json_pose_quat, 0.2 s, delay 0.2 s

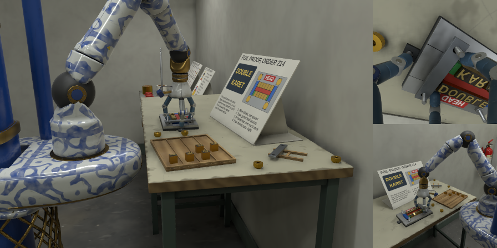R 383 308 35, -1 7 -100, -1 100 7, 76, tips 0 -44 147, 41 24 147, -41 24 147. Base. Camera 236 -938 359, 13 96 -26, 99 -14 -2
{"arm": {"position": [0.383, 0.308, 0.035], "rotation": [0.006, 0.006, -0.999, -0.033], "gripper": 0.076, "thumb": [0.000, -0.044, 0.147], "index": [0.041, 0.024, 0.147], "middle": [-0.041, 0.024, 0.147]}, "base": [0.000, 0.000, 0.000]}

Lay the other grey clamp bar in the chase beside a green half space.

{"arm": {"position": [0.392, 0.293, 0.076], "rotation": [0.005, 0.004, -0.999, -0.034], "gripper": 0.078, "thumb": [0.000, -0.047, 0.146], "index": [0.040, 0.024, 0.147], "middle": [-0.040, 0.024, 0.147]}}
